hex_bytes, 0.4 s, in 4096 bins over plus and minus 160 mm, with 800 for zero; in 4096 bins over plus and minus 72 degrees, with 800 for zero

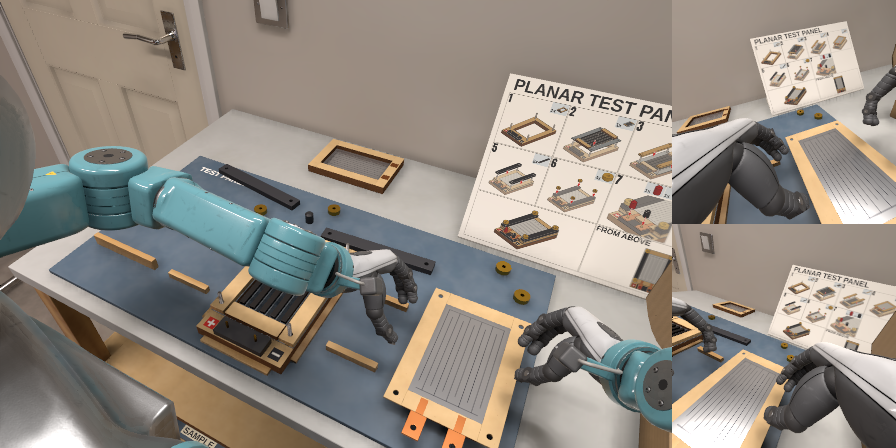R 241 519 327, -43 88 21, 44 0 90, 33, tips 15 23 124, 21 71 126, 4 71 125. L 90 531 403, 45 87 -22, -41 -2 -91, 59, tips 15 -10 124, 21 -84 125, 4 -84 125. Base. Camera 614, 0 67 74, 100 0 0

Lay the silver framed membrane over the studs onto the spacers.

6C87DA86F7CE81C889A608008008008008008008008008007D88068678048037F7614800800800800800800800800800800800800
